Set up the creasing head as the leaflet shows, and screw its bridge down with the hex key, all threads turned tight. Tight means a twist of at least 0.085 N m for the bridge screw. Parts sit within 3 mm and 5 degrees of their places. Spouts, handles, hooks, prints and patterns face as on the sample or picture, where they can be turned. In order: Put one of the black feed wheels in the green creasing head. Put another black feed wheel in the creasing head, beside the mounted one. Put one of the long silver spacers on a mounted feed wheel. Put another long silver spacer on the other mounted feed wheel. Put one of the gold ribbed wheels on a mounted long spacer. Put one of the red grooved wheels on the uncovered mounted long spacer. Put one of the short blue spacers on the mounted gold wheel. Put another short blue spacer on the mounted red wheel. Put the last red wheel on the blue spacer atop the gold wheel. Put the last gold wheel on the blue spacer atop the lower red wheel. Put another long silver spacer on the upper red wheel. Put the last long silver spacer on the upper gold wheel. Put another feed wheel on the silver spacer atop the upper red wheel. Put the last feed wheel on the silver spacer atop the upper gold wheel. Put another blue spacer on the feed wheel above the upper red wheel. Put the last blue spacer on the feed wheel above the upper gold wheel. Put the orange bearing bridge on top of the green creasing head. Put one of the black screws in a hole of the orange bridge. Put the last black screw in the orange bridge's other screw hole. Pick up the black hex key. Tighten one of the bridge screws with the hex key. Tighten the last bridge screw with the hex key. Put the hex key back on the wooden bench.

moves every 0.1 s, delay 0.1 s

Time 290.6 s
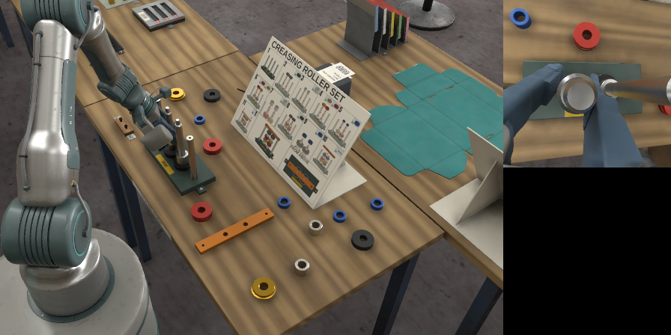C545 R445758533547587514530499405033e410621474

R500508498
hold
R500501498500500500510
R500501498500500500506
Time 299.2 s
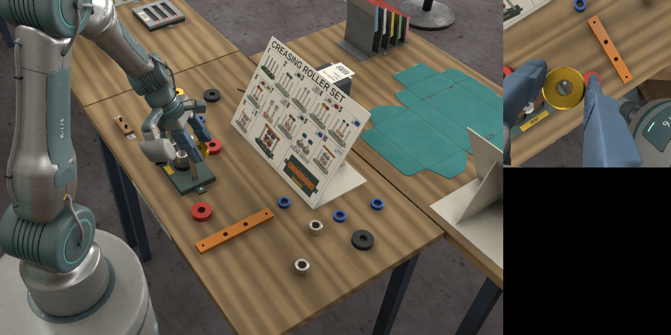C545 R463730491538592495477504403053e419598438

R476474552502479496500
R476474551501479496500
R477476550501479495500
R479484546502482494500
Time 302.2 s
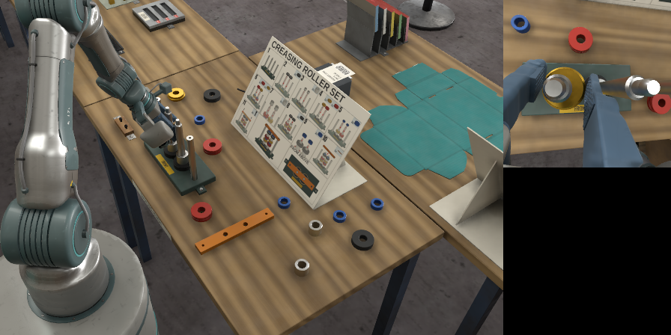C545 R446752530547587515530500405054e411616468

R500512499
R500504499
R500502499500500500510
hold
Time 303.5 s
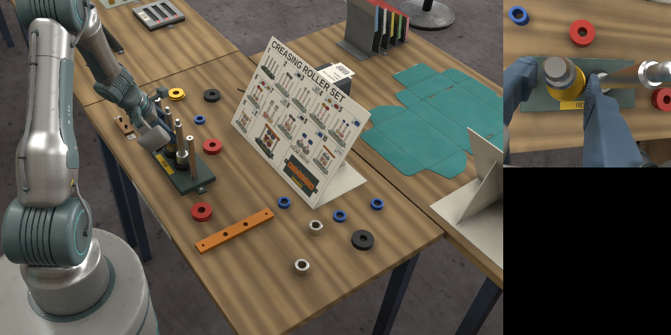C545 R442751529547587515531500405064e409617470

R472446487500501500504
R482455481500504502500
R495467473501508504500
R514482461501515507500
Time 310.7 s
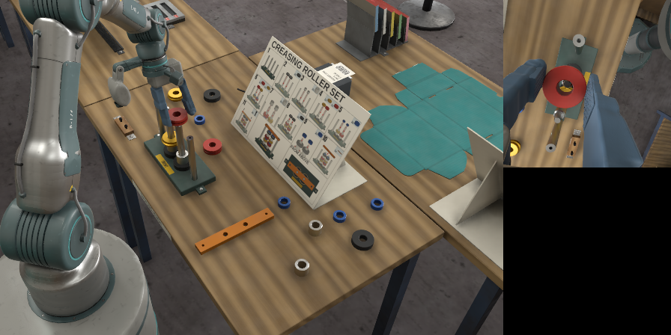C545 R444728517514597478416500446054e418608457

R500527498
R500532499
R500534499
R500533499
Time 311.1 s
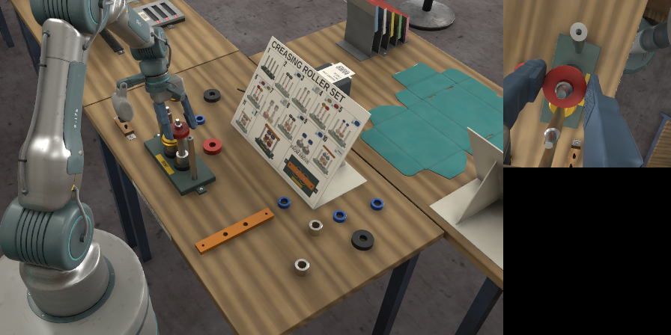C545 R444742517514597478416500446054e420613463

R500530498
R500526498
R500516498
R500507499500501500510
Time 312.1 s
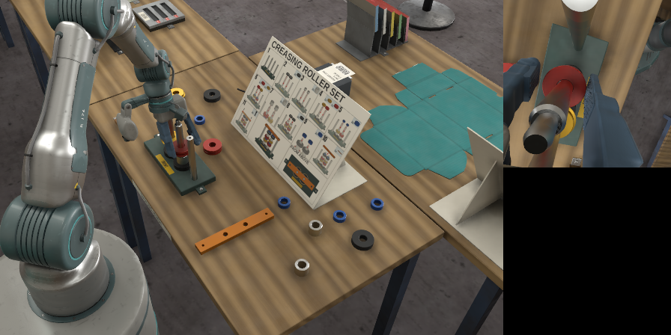C545 R444755517514597478416499446061e422620472

R499493498
R499472498
R499450498
R499440499
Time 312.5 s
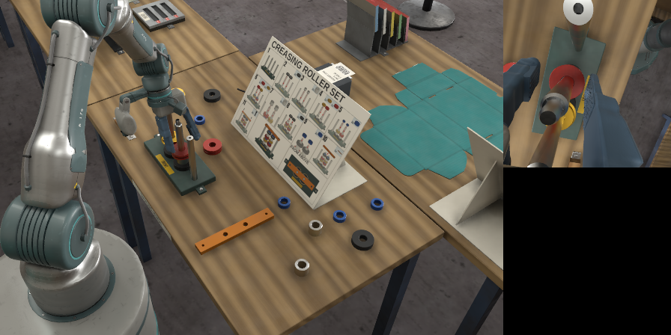C545 R444748517514597478416500446061e421618469

R501443503500501500485
R503454517501502500500
R505467532502503501500
R507482545503504502500
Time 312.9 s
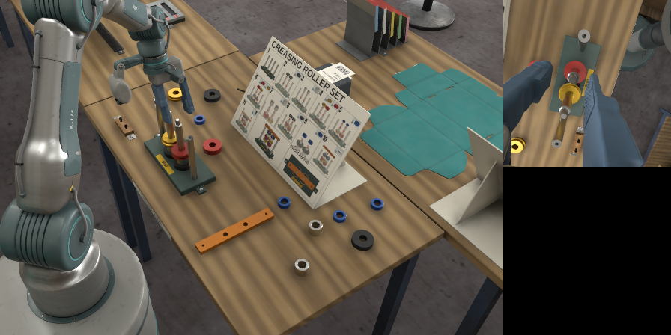C545 R444726522513597480415501447046e419609459

R508494551504505502500
R507508549505505501500
R506519545506505501500
R506530540506505502500
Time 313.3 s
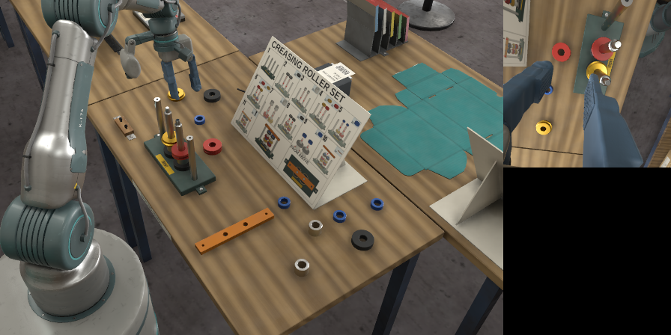C545 R447725543509598484411501454046e422618469

R505538537506505502500
R505544534506505502500
R504548532506505502500
R504551531506505503500
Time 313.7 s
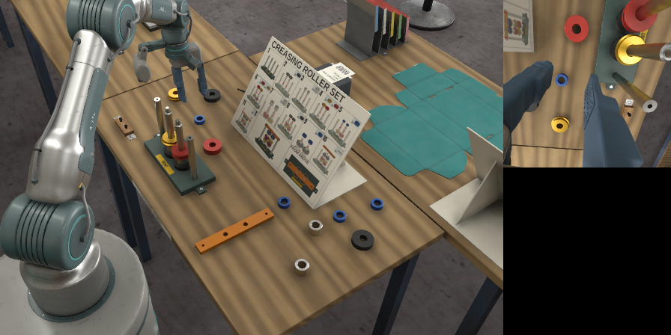C545 R450742559505599491408501461046e425633481

R504550530506505503500
R504543526506506502500
R503533520505505502500
R501519510504503502500
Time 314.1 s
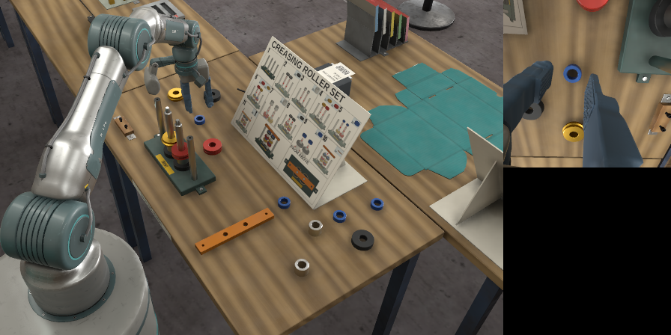C545 R451762572501600497405500468046e429651491

hold
hold
hold
R500509500
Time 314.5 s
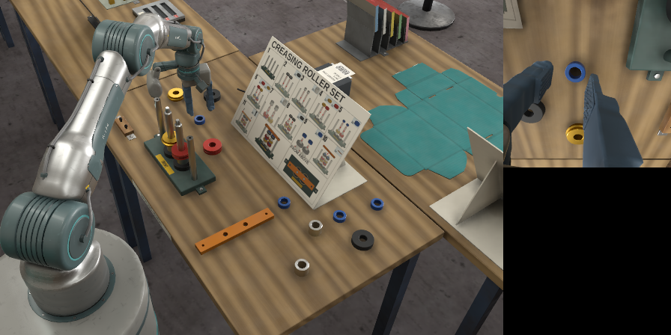C545 R452765574499600500405499470046e430655493

R499519500
R499522499
R499516498
R500510498
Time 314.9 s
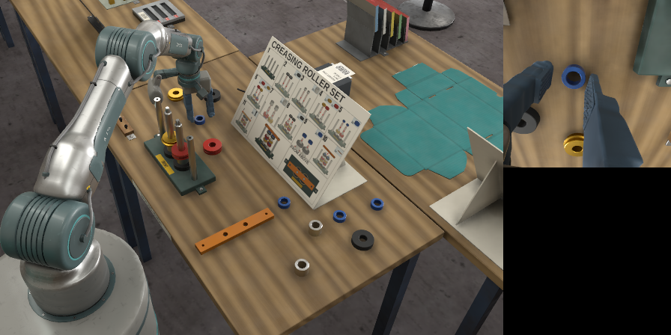C545 R451773574499600500405499470046e430660494

R500505499
R500502499
R500500498500500500479
R500499498
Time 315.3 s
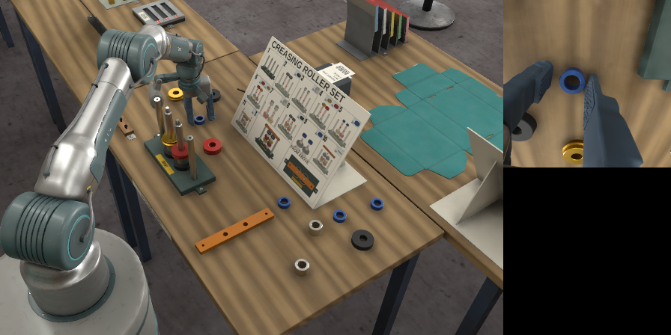C545 R451775574499600500405499470046e431662495

hold
hold
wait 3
R500499498500500499490
hold
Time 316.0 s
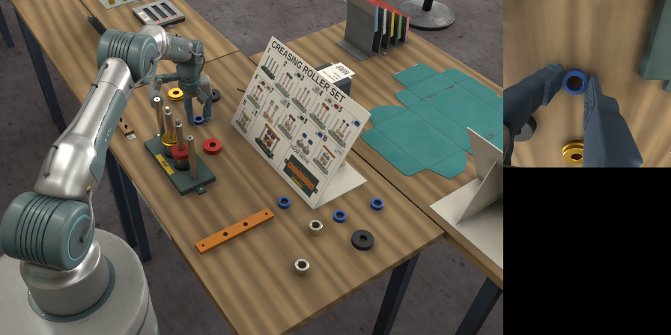C545 R451775574499600500405499470032e431662495

R500499499500500500500
hold
hold
hold
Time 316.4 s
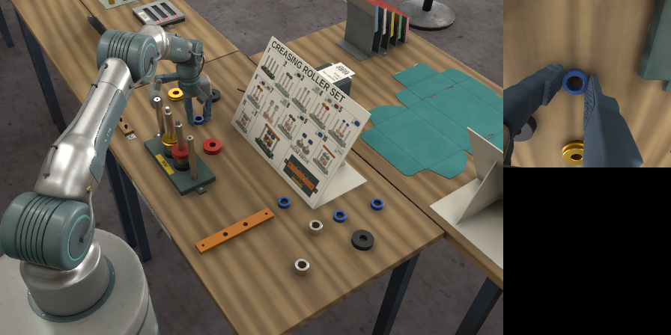C545 R451775574500600500405500470032e430663495

R500474499
R500449499
R500435498
R499438496
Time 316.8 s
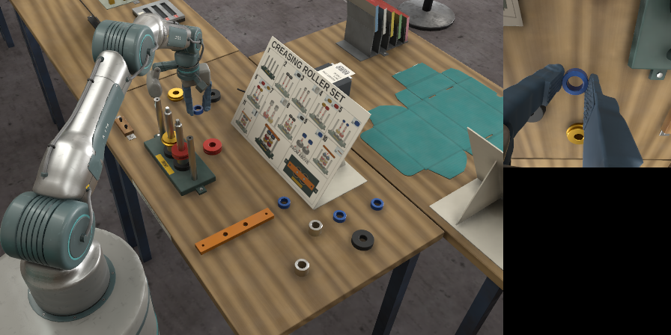C545 R451762574500600500405500470032e430656493

R497443492500499500500
R494451483500497500500
R489460468500494500500
R485468455499492500500
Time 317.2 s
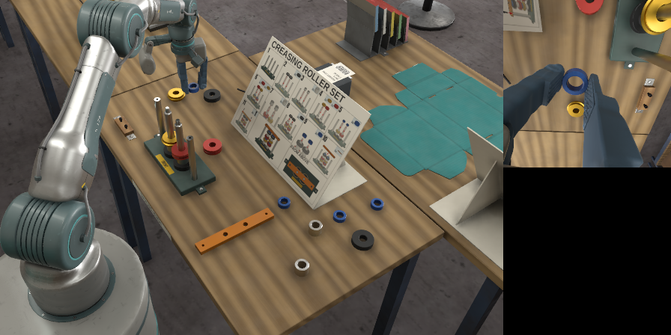C545 R450739569500600501406501467032e428640485

R482472449499491500500
R481474448499491501500
R481474448499491501500
R483477450499491500500
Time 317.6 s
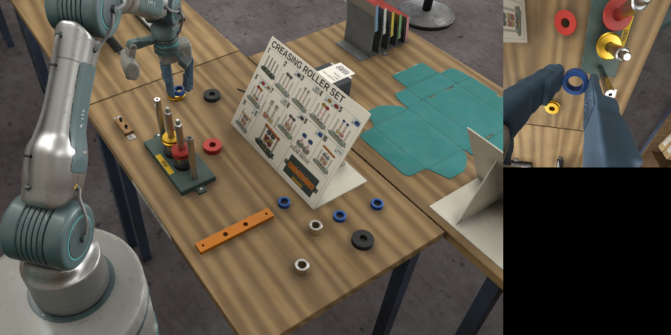C545 R442728548500600501411500454032e423618469

R487491460499493500500
R491505474499495501500
R496508489
hold
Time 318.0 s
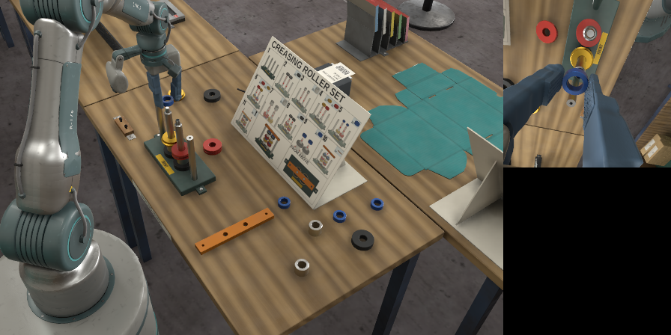C545 R437726534500600500416500446032e419608457

R500499498
hold
hold
hold
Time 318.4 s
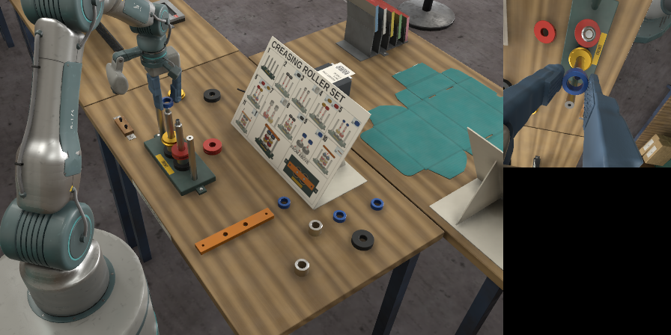C545 R437726534499600500416499446032e419608457

R499504499
R498511498
R499517498
R500522499
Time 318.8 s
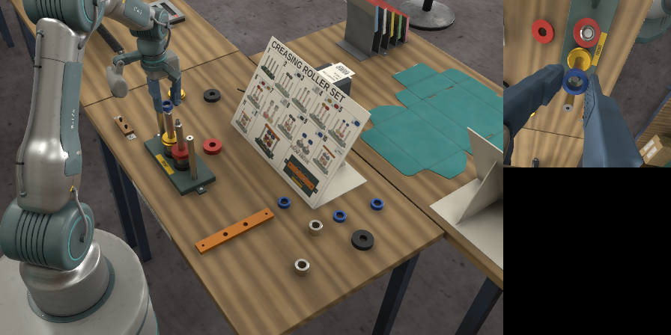C545 R436730533499600500416499446032e419609459

R500533499
R500543498
R500541498
R500533498
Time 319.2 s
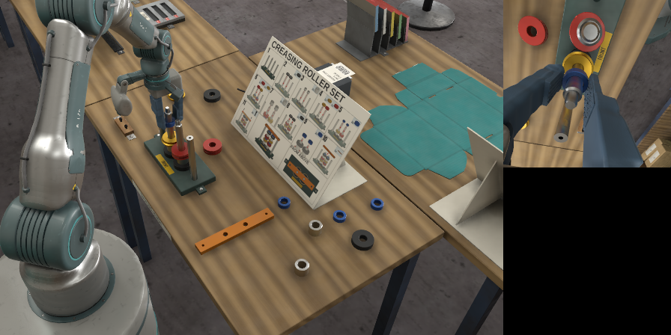C545 R436746534499600499416499446032e421615466

R500521498
R500512498
R500505498
R500501499500500500510
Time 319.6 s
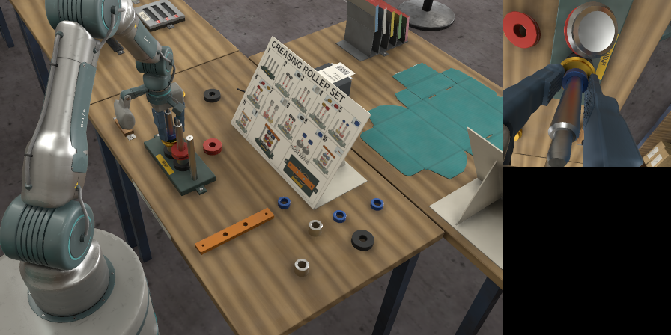C545 R437755534500600500416500446032e422620471

R500499499500500500507
hold
hold
hold
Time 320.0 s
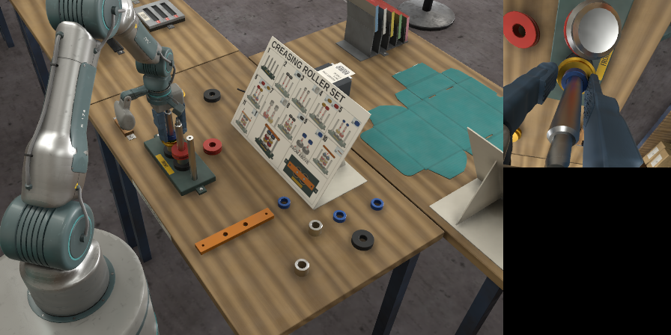C545 R437755534500600500416500446039e422620471

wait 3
R499498498
hold
R499498498
R499493498
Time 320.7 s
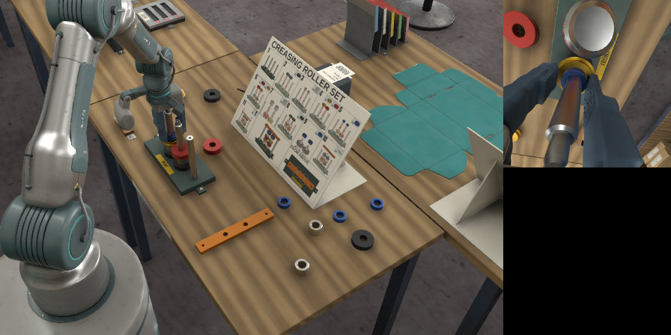C545 R436755533500600500416500446039e422620471

R499471498
R500447498
R500436498
R502437498500500500507
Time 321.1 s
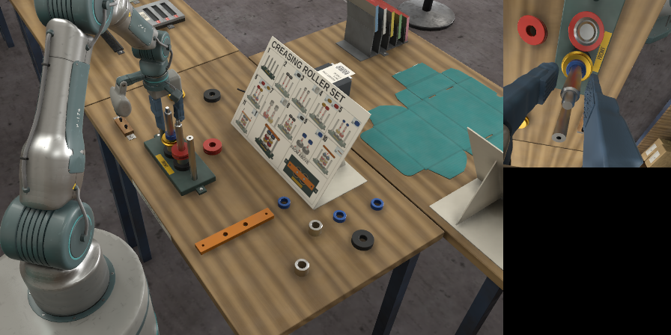C545 R436740533500600501416500446039e421614465

R512447496499498499500
R525458491499495499500
R541473486500492498500
R553485480500489497500
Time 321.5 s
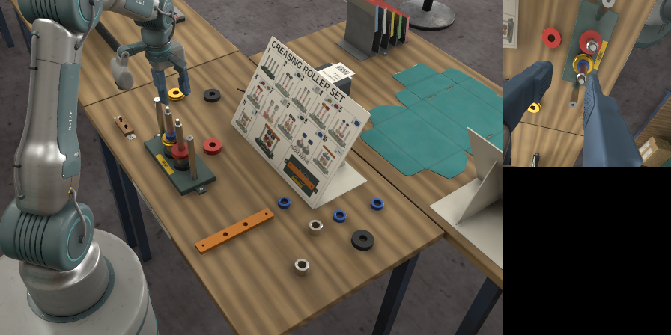C545 R443719531501600500419501442046e420606454

R559490478499488497500
R560491478499488497500
R560491479500488496500
R560491479500488496500
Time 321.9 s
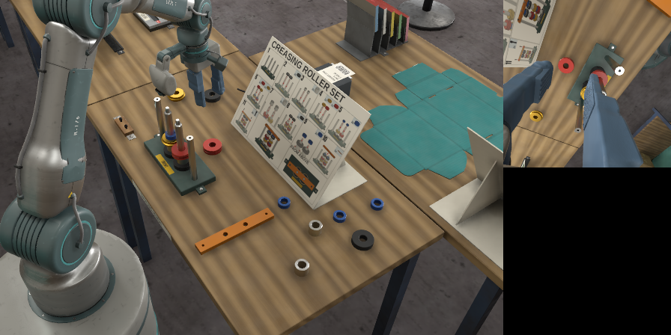C545 R469715522505600500430504428046e428604448

R560491478499488496500
R560491478498488496500
R560491479499488496500
R560491479499488496500
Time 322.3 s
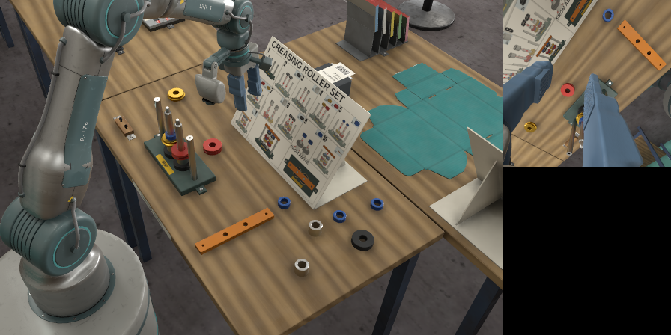C545 R495711513509600500445506417046e437605445

R560491479499488496500
R560491479498488496500
R560491479498488496500
R559491479498488496500
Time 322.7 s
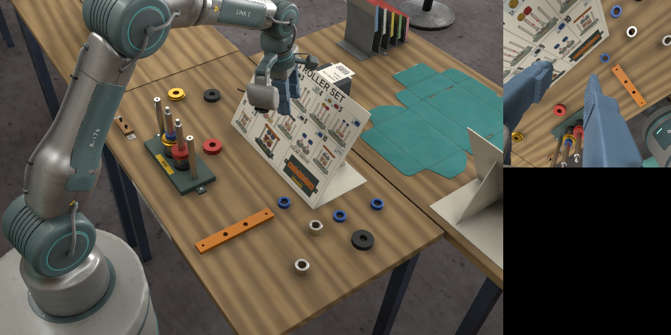C545 R521708505514599501461506408046e447608443

R559491479498489496500
R560491479499489496500
R559491479498488496500
R559491479498488496500
